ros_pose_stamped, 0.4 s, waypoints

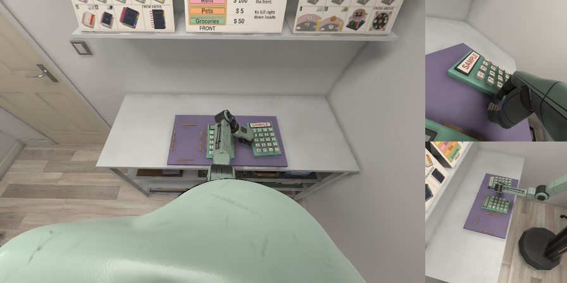R 673 1 882, 2 -9 -100, 18 -98 9, 6, tips 19 38 149, 21 73 150, 8 52 86, -13 48 76. Base. Camera 96 22 1754, 50 16 -85, 31 -95 0
pose: {position: {x: 0.6734, y: 0.0012, z: 0.8825}, orientation: {x: 0.995, y: 0.091, z: 0.006, w: 0.046}}
gripper: {position: 0.0056}
thumb: {thumb_x: 0.0191, thumb_y: 0.0377, thumb_z: 0.1487}
index: {index_x: 0.0214, index_y: 0.0732, index_z: 0.1499}
middle: {middle_x: 0.0080, middle_y: 0.0515, middle_z: 0.0863}
ring: {ring_x: -0.0132, ring_y: 0.0484, ring_z: 0.0760}
base: {forward: 0.0000, left: 0.0000, turn_left: 0.000}

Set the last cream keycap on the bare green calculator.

pose: {position: {x: 0.6734, y: 0.0020, z: 0.9244}, orientation: {x: 0.988, y: 0.144, z: 0.010, w: 0.046}}
gripper: {position: 0.0000}
thumb: {thumb_x: 0.0210, thumb_y: 0.0538, thumb_z: 0.1440}
index: {index_x: 0.0235, index_y: 0.0591, index_z: 0.1458}
middle: {middle_x: 0.0080, middle_y: 0.0520, middle_z: 0.0797}
ring: {ring_x: -0.0132, ring_y: 0.0494, ring_z: 0.0709}
